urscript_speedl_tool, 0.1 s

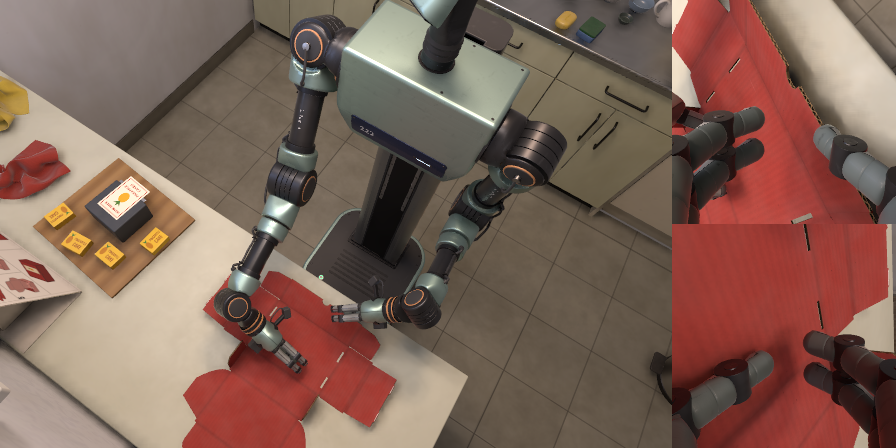R -6 1218 200, 64 64 -43, 43 -76 -49, 19, tips 0 -15 142, 12 20 147, -12 20 147. L 105 1167 313, -69 71 13, 72 64 27, 32, tips 0 28 147, 12 -21 147, -12 -21 147. Base. Camera 1244, 7 90 43, 100 -8 0

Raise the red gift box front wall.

speedl(in_tool([0.000, 0.000, 0.000, 0.00, 0.00, 0.00]), a=5) # right
rq_move(129) # right
set_thumb([0.000, 0.000, 0.000]) # right
set_index([0.000, 0.000, 0.000]) # right
set_middle([0.000, 0.000, 0.000]) # right
speedl(in_tool([-0.059, -0.068, -0.001, 0.00, 0.00, 0.00]), a=5) # left
rq_move(222) # left
set_thumb([0.000, -0.011, 0.000]) # left
set_index([0.000, 0.000, 0.000]) # left
set_middle([0.000, 0.000, 0.000]) # left
set_base([0.000, 0.000, 0.00])
